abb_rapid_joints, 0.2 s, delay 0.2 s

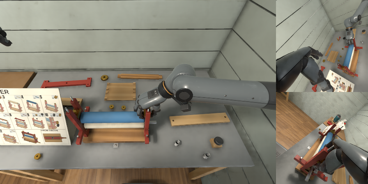R joints 58 69 -69 133 90 -47 -22, 405 -38 199, -1 2 -100, -4 100 2, 22, tips 17 26 124, 25 65 125, 6 65 124, -14 64 121. L joints 3 77 53 128 113 -104 8, 371 349 524, 1 -1 -100, -82 57 -1, 96, tips 17 13 122, 29 -106 123, 6 -107 125, -18 -107 121. Torso joints 694. Base. Head 0 50. Camera 127 0 684, 64 0 -77, 0 -100 0
T_ROB_R: MoveAbsJ [57.8,69.1,-68.6,133.4,90.4,-46.8,-22.2], vmax, fine, tool0;
T_ROB_R: g_MoveTo 22.4;
T_ROB_R: Set_thumb [17.1,26.2,123.8];
T_ROB_R: Set_index [25.2,65.3,125.1];
T_ROB_R: Set_middle [5.6,65.0,123.7];
T_ROB_R: Set_ring [-14.1,64.1,120.7];
T_ROB_L: MoveAbsJ [3.3,77.3,53.0,127.7,112.9,-104.0,8.3], vmax, fine, tool0;
T_ROB_L: g_MoveTo 96.0;
T_ROB_L: Set_thumb [16.9,12.7,122.0];
T_ROB_L: Set_index [29.1,-106.0,123.5];
T_ROB_L: Set_middle [5.6,-106.9,124.6];
T_ROB_L: Set_ring [-18.0,-107.0,121.0];
Set_torso [694.4];
Set_base [0.0,0.0,0.0];
Set_head [-0.1,50.5];

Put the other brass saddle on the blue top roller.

T_ROB_R: MoveAbsJ [57.1,68.9,-69.1,133.1,89.7,-46.4,-22.6], vmax, fine, tool0;
T_ROB_R: g_MoveTo 25.1;
T_ROB_R: Set_thumb [17.1,24.9,123.8];
T_ROB_R: Set_index [25.2,67.3,125.0];
T_ROB_R: Set_middle [5.6,66.9,123.7];
T_ROB_R: Set_ring [-14.1,65.2,120.9];
T_ROB_L: MoveAbsJ [3.4,77.4,52.9,127.6,112.9,-103.8,8.3], vmax, fine, tool0;
